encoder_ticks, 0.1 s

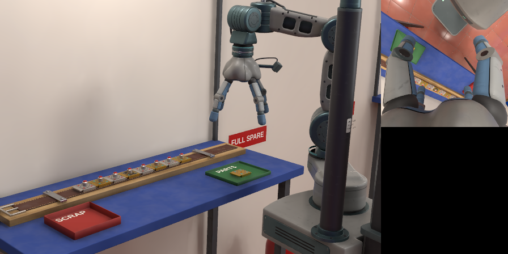R joints 35 -77 -9 99 -55 90 7, 341 120 266, 0 0 -100, 0 100 0, 160, tips 0 -93 158, 93 0 158, 0 93 158, -93 0 158. Torso joints 555. Base. Camera -990 1241 703, 78 -56 -27, -58 -82 2
2441,1175,1949,3171,1420,3071,2132,160,0,-93,158,93,0,158,0,93,158,-93,0,158,555,0,0,2048

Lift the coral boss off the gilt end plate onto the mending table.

2443,1173,1951,3169,1419,3072,2133,160,0,-93,158,93,0,158,0,93,158,-93,0,158,555,13,1,2122
